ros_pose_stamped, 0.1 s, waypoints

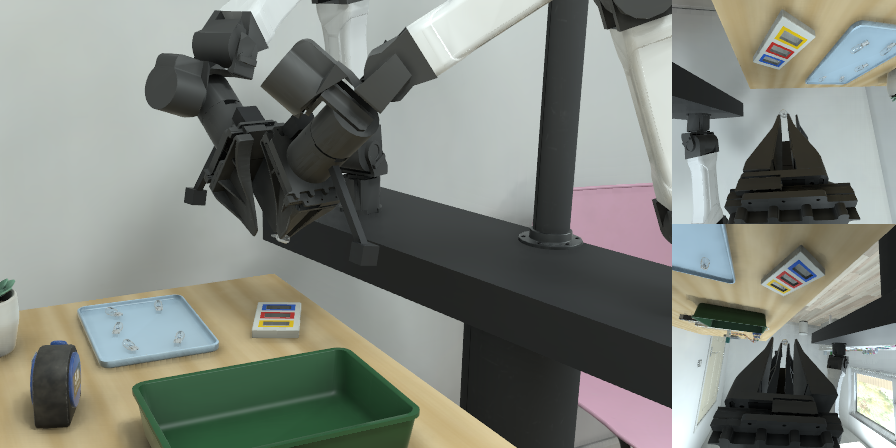R 367 -113 922, 0 80 -61, -100 -1 -1, 28. L 363 -65 925, 1 -79 -61, 100 2 0, 9. Camera 921 757 1197, -59 -77 -26, -80 61 1
right_pose: {position: {x: 0.3668, y: -0.1133, z: 0.9216}, orientation: {x: -0.637, y: 0.630, z: 0.314, w: 0.314}}
right_gripper: {position: 0.0280}
left_pose: {position: {x: 0.3627, y: -0.0650, z: 0.9247}, orientation: {x: 0.630, y: 0.641, z: -0.309, w: 0.312}}
left_gripper: {position: 0.0088}

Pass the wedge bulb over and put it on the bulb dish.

right_pose: {position: {x: 0.3661, y: -0.0952, z: 0.9190}, orientation: {x: -0.634, y: 0.634, z: 0.314, w: 0.313}}
left_pose: {position: {x: 0.3626, y: -0.0656, z: 0.9249}, orientation: {x: 0.630, y: 0.640, z: -0.309, w: 0.313}}
left_gripper: {position: 0.0058}
